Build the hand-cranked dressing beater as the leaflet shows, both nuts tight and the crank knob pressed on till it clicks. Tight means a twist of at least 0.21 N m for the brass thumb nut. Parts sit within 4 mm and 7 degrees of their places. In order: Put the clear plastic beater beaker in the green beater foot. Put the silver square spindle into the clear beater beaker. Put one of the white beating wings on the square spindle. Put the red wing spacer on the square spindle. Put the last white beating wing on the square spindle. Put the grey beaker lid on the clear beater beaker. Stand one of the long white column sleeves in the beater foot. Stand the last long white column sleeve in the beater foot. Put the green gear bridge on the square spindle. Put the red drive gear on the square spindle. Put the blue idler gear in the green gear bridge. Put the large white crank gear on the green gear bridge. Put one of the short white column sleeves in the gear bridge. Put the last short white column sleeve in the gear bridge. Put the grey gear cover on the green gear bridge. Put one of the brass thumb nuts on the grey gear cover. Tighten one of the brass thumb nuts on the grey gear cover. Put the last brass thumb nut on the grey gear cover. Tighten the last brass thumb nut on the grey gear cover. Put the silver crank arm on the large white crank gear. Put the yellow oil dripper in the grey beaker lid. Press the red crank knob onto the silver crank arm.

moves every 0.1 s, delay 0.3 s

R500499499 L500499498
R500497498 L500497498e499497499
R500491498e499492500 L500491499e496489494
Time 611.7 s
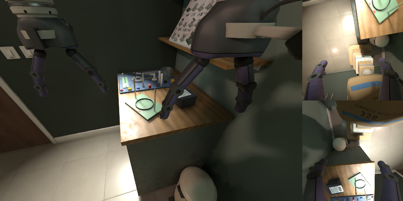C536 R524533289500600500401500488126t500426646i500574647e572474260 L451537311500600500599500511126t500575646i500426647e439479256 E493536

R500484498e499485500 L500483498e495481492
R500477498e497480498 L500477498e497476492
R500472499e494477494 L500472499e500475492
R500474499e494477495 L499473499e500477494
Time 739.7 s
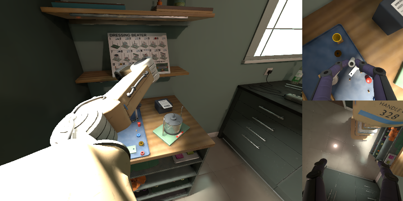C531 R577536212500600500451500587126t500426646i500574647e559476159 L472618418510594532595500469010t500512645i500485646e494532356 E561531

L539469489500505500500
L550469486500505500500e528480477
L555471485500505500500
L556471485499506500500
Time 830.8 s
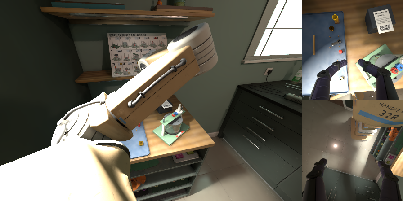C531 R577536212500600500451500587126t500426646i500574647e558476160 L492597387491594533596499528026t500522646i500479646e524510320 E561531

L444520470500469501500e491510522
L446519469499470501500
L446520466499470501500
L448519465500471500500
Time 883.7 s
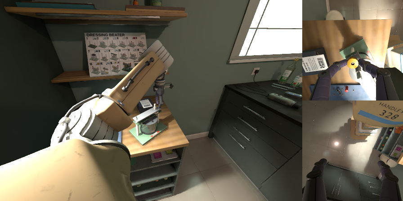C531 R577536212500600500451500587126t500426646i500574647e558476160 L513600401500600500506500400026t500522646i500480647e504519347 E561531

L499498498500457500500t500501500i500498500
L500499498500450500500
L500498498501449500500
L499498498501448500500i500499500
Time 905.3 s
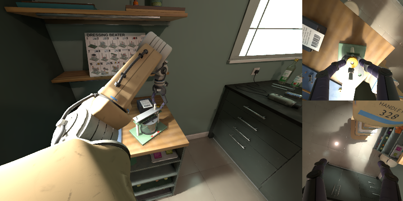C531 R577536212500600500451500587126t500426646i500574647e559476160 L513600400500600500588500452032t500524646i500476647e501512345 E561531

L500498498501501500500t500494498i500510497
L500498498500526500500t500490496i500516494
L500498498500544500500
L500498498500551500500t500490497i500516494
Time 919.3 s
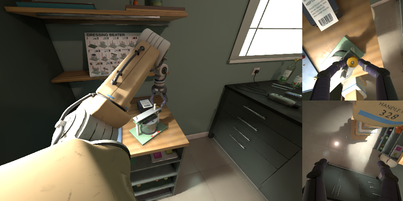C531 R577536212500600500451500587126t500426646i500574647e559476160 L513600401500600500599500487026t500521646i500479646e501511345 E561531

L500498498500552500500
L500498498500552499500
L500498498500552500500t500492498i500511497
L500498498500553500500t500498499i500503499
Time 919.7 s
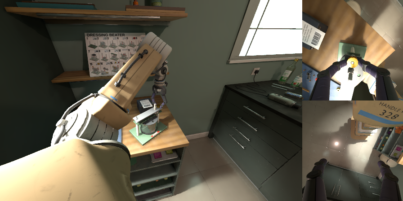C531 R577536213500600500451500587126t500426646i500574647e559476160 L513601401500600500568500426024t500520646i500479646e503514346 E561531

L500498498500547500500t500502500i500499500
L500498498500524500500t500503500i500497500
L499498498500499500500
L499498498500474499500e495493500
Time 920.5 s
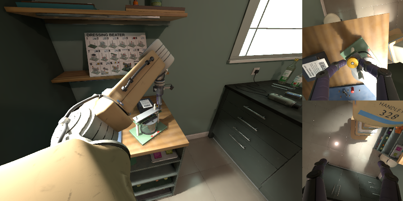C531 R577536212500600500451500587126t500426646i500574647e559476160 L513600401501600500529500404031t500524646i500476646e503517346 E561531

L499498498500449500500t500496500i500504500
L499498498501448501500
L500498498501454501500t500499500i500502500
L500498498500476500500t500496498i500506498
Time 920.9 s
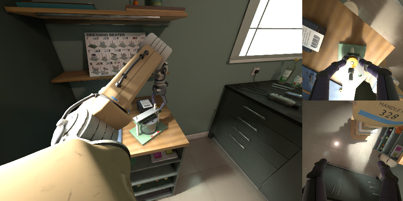C531 R577536212500600500451500587126t500426646i500574647e559476160 L513600401501600499588499452031t500524646i500476646e501513345 E561531

L499498499500501500500t500492497i500513496e497499501
L499498499500526500500t500490496i500516494
L500498498500543500500
L500498498501550500500t500489497
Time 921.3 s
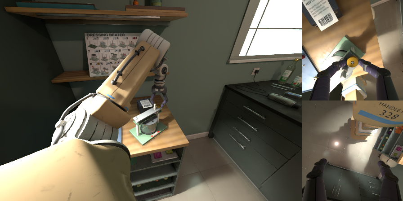C531 R577536212500600500451500587126t500426646i500574647e559476160 L513601401500600500599500487025t500521645i500479646e500511345 E561531

L500498498500552500500i500515495
L500498498500552500500t500490497
L499498498500551499500t500493498i500511497
L500498498500550499500t500498499i500503499
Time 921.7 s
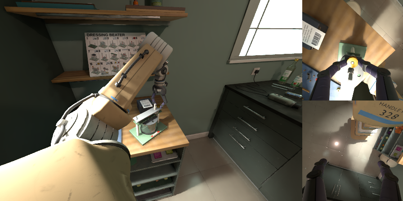C531 R577536212500600500451500587126t500426646i500574647e559476160 L513601401500600500567500426024t500520645i500479646e503514345 E561531

L500498498500547500500t500502500i500499500
L500498498500528500500t500503500i500498500
L499498498499508500500
hold
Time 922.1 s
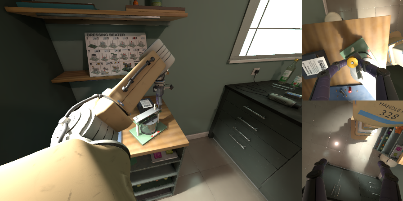C531 R577536212500600500451500587126t500426646i500574647e559476160 L513600401500600500498500400027t500521646i500478646e505519346 E561531

L499498498500500500500
hold
hold
L499499498500499500500
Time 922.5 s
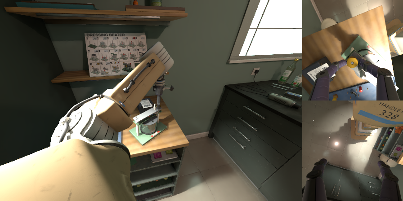C531 R577536212500600500451500587126t500426646i500574647e559476160 L513600401500600499491500400030t500523646i500477646e504520347 E561531

L499499498500496500500
L499499498501490500500e499496499
L499498498501473500500
L499498498500457500500t500501500
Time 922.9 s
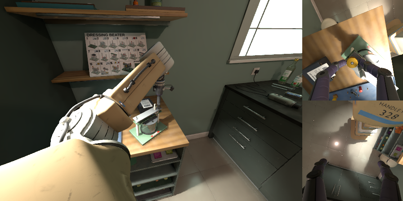C531 R577536212500600500451500587126t500426646i500574647e559476160 L513601401500600499493499400030t500523646i500477646e504520347 E561531

L500498498500450500500i500499500
L499498498500448500500
L500498499501449500500
L499498498501449501500t500496500i500504500
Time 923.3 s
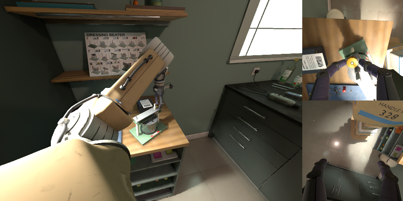C531 R577536212500600500451500587126t500426646i500574647e558476160 L513600401500600500548500412031t500524646i500476646e503516346 E561531

L499498498500449501500t500497499i500505499e493490499
L500498499500455500500t500496500i500504500
L500498498500475500500i500504499
L499498498501501500500t500494499i500511497
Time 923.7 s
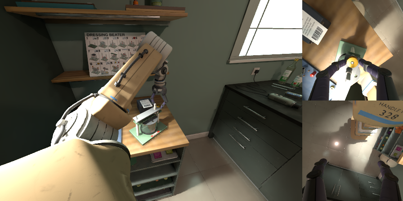C531 R577536212500600500451500587126t500426646i500574647e559476160 L513601401500600500595500470027t500522646i500478646e501512345 E561531

L500498498501526500500t500490496i500516494
L500498498500544500500
L500498499500551500500t500489496i500516494
L500498499500552500500t500490497
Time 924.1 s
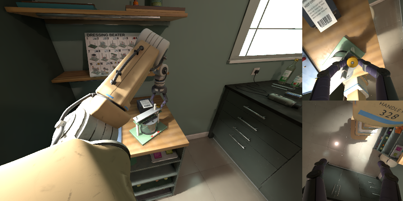C531 R577536212500600500451500587126t500426646i500574647e559476160 L513601400500600500597500475025t500521646i500479646e501511345 E561531

L500498499500553500500
L500498498500551499500t500493498i500512497
L500498498500552499500t500498499i500503499
L500498498500546500500t500501500i500499500e501508503
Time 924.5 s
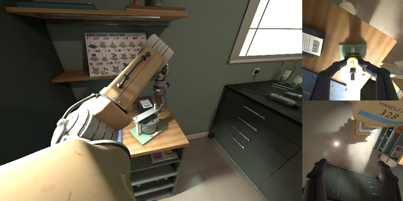C531 R577536213500600500451500587126t500426646i500574647e559476160 L513601401499600500552501414024t500521645i500479646e504516346 E561531

L500498498500524500500t500502500i500498500
L499498498500499500500t500502500
L499498498500474500500
L499498498500456500500i500499500
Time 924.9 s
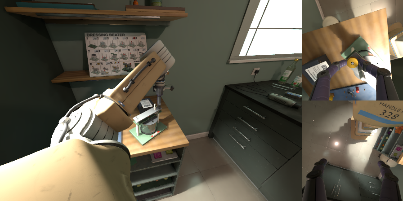C531 R577536212500600500451500587126t500426646i500574647e559476160 L513601401500600500494500400028t500522646i500478646e505519346 E561531

L499498498500449500500t500501500
L499498498500449500500
L499498498500448500500i500499500
L499499498500448500500t500498500i500501500
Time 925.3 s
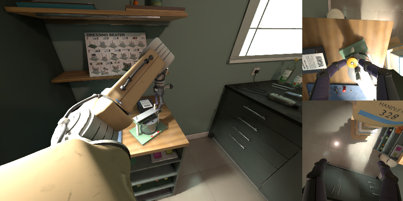C531 R577536212500600500451500587126t500426646i500574647e559476160 L513601401500600500547500411031t500524646i500476646e504516346 E561531

L500498498501449500500t500497500i500506499e494490498
L500498498501455500500t500496500i500504500
Li500505499
L500498499500501500500t500494498i500510497
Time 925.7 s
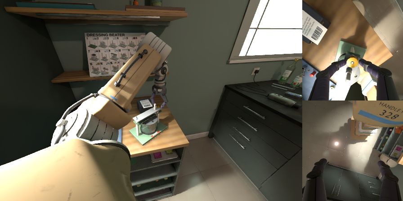C531 R577536212500600500451500587126t500426646i500574647e559476160 L513601401500600500595500470029t500523646i500477646e501512345 E561531

L499498499500526500500t500491496i500516494
L499498499501544500500
L500498499501550500500t500489497i500516495
L500498498500552500500
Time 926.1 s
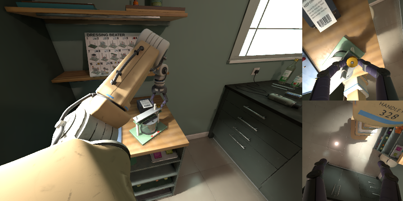C531 R577536212500600500451500587126t500426646i500574647e559476160 L513601401500600499597500474025t500521645i500479646e501512345 E561531

L500498498500551500500t500490497
L500498499500552500500t500493498i500511497e502509503
L500498499500551500500t500498499i500504499
L500498498500546500500t500502500i500499500
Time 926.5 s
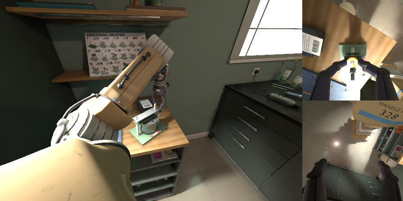C531 R577536213500600500451500587126t500426646i500574647e559476160 L513601401500600500552500414024t500520646i500479646e504516346 E561531

L500498498500529500500t500503500i500497500
hold
hold
hold
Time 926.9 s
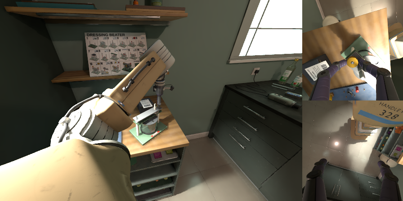C531 R577536212500600500451500587126t500426646i500574647e559476160 L513600401500600500492500400029t500523646i500478647e505519346 E561531

Lt500501500i500499500
L500498498500497499500
L500498498500481499500
L500498498500463500500
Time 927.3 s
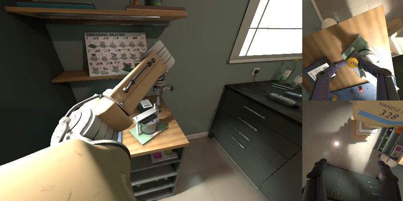C531 R577536212500600500451500587126t500426646i500574647e559476160 L513600401500600500491500400031t500524646i500476647e505519346 E561531

L500498498500455500500
L499498498500452500500
L499499498500454500500
L499498498500454500500e494490498
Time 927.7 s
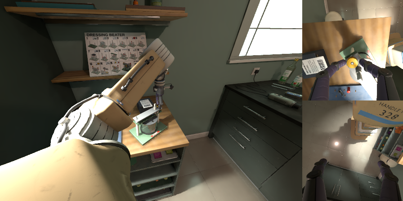C531 R577536212500600500451500587126t500426646i500574647e558476160 L513600401500600500537500407033t500525646i500476647e504517346 E561531

L499498498500454500500
L500498498500456500500t500495500i500505500
L500498498501474501500
L500498498501491500500i500505500
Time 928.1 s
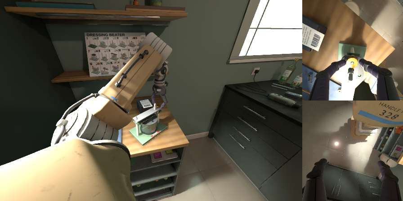C531 R577536212500600500451500587126t500426646i500574647e559476160 L513600400501600500589499454033t500525646i500476647e501512345 E561531

Lt500499500i500502499
L499498498500500500500t500489496i500519493
Lt500478490i500534483
Lt500471485i500543475
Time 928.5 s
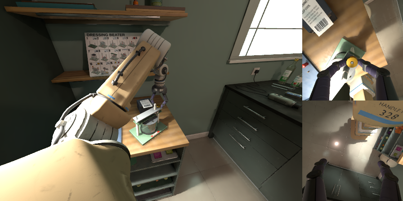C531 R577536212500600500451500587126t500426646i500574647e559476160 L513600400500600500597500476025t500521646i500478647e501511345 E561531

hold
Lt500471485
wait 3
L500497498
hold
hold
L500496498500504500500
L500496498500510500500
L500497498500514500500
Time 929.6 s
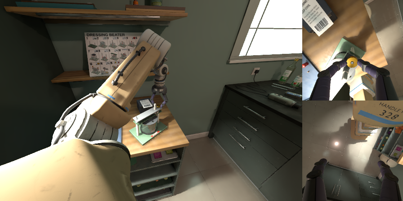C531 R577536212500600500451500587126t500426646i500574647e559476159 L513601400500600500597500476022t500519645i500480646e501511345 E561531

L500497498501516500500
L500497498500516500500
L500497498500516499500
L500497498500516499500
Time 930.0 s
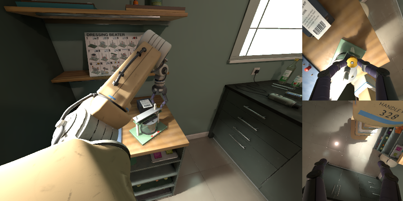C531 R577536212500600500451500587126t500426646i500574647e559476159 L513601400500600500592500461022t500519645i500480646e502512344 E561531

L500497498500516500500
L501497498500515500500
L501497498500515500500
L500497498500515500500
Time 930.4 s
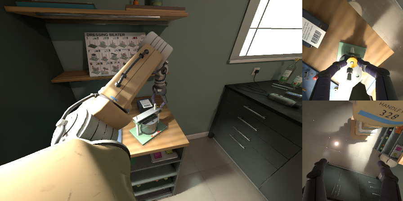C531 R577536212500600500451500587126t500426646i500574647e559476159 L513601400500600500580500440022t500519645i500480646e503514345 E561531

L500496498500516499500
L501497498500516499500
L501497498500516500500
L501496498500516500500
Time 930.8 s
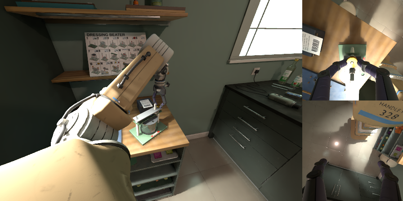C531 R577536212500600500451500587126t500426646i500574647e559476159 L513601400500600500564500424022t500519645i500480646e503515345 E561531

L501497498500516500500
L501497498500515499500
L501497498500516499500
L501497498500516500500e499500500
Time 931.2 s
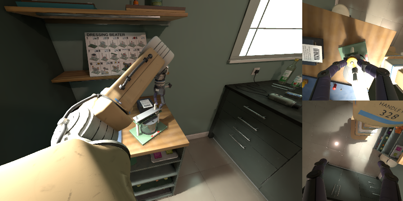C531 R577536212500600500451500587126t500426646i500574647e559476159 L513601400500600500544500410022t500519645i500480646e504517346 E561531

L501496498500516500500
L501496498500516499500
L501497498500516499500
L501497498500516500500
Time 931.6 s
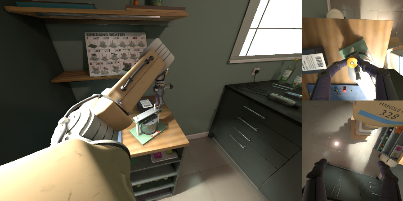C531 R577536212500600500451500587126t500426646i500574647e559476159 L513601400500600500523500403022t500519645i500480646e504517346 E561531

L501496498500516500500
L501497498500512499500
L501497498500506499500
hold
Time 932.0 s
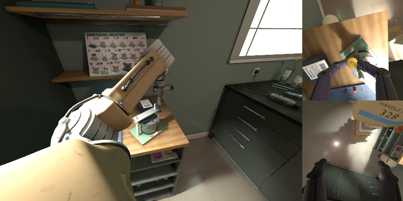C531 R577536212500600500451500587126t500426646i500574647e559476159 L513601400500600499499499400022t500519645i500480646e505519346 E561531

hold
L499498498500500500500
hold
L500498498
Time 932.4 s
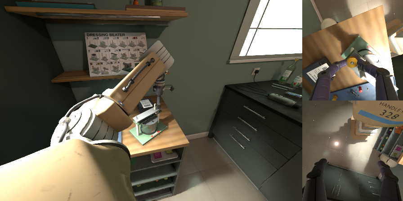C531 R577536212500600500451500587126t500426646i500574647e559476159 L513601400500600499491499400022t500519645i500480646e504519347 E561531

hold
L499498498
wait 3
Lt500480491i500532485
Lt500494498i500510497
Lt500501500i500499500
Lt500503500i500497500
hold
hold
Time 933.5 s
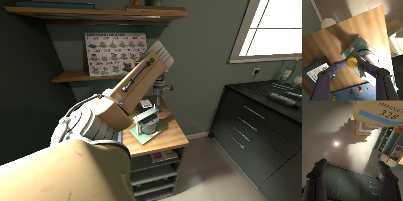C531 R577536212500600500451500587126t500426646i500574647e559476160 L512601401500600499491499400025t500520645i500478646e504519347 E561531

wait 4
L499499498
hold
L499499498501500500500
hold
Li500499500
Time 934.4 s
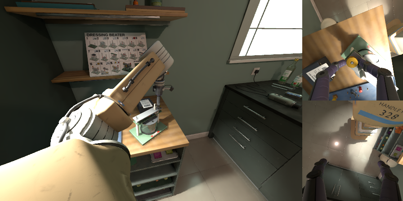C531 R577536212500600500451500587126t500426646i500574647e559476160 L512601401500600499491499400029t500522645i500476646e504519347 E561531

hold
L501497498
L503495498
L503495498500488500500t500501500
L502496498500468500500t500502500
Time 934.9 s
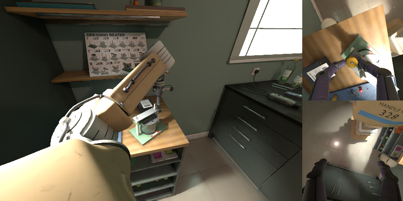C531 R577536212500600500451500587126t500426646i500574647e559476160 L512601401500600500491500400030t500522645i500476646e505519347 E561531

L500498498500456500500t500502501
L499498498500453500500t500502501
L499498498500452500500
L500498498501452500500t500499500
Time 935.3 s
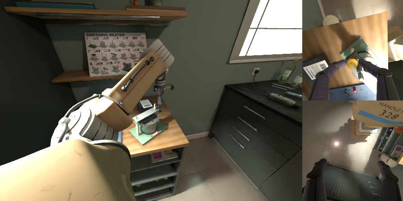C531 R577536212500600500451500587126t500426646i500574647e559476160 L514600401500600500522500402031t500524645i500476646e504517346 E561531

L500498498501464500500t500495500i500499500
L500498498500485500500
Lt500495500
Lt500495500
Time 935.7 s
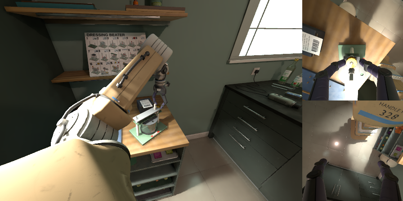C531 R577536212500600500451500587126t500426646i500574647e559476160 L514600400500600500580500440033t500524646i500475646e502513345 E561531

L499498498t500495500
Lt500498500
Lt500490496i500516496
Lt500480490i500530488
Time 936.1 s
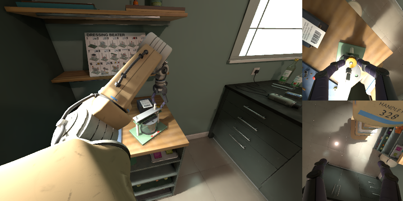C531 R577536212500600500451500587126t500426646i500574647e559476160 L514600400500600500584500446028t500518646i500474646e502513345 E561531

Lt500474486i500539481
Lt500473485i500539480
Lt500472484i500541478
Lt500473485
hold
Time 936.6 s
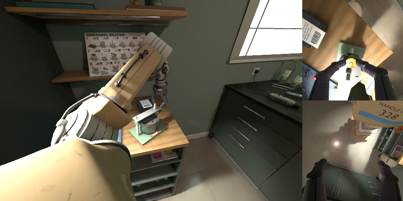C531 R577536212500600500451500587126t500426646i500574647e558476159 L514600400500600500584500445022t500515645i500476646e502513345 E561531

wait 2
L499497497500502500500
L499497497500504500500
L498498498500505500500
L498498498500506500500
L498497497500506500500
L499498498500506500500
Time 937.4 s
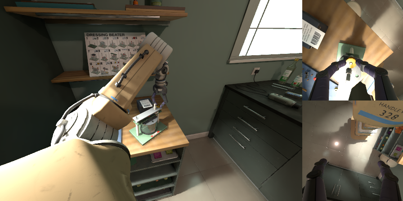C531 R577536212500600500451500587126t500426646i500574647e558476159 L514600400500600500582500442022t500516645i500477646e502514345 E561531

L499498498500506500500
L498497498500506500500
L498497498500505500500
hold
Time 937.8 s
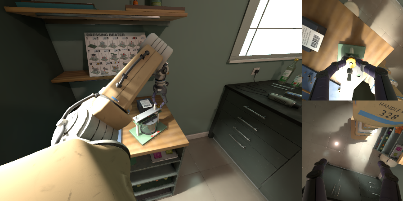C531 R577536212500600500451500587126t500426646i500574647e558476159 L514600400500600500577500436022t500516645i500477646e502514345 E561531

L498498498500503500500
hold
L498497498500502500500
L498497498500503500500
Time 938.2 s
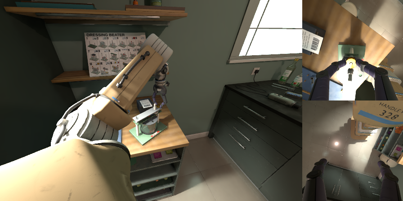C531 R577536212500600500451500587126t500426646i500574647e558476159 L514600400500600500573499432022t500516645i500477646e502514345 E561531

hold
L499498498501502500500
L499498498501503500500
L498497498500503500500
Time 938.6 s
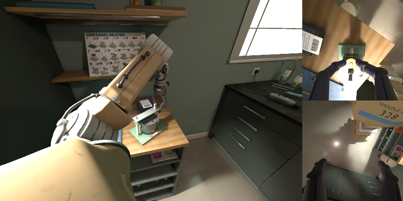C531 R577536212500600500451500587126t500426646i500574647e558476159 L514600400501600500571499430022t500516645i500477646e502515346 E561531

hold
L498498498500502500500
L498498498500503500500
L498497498500503500500e498499501
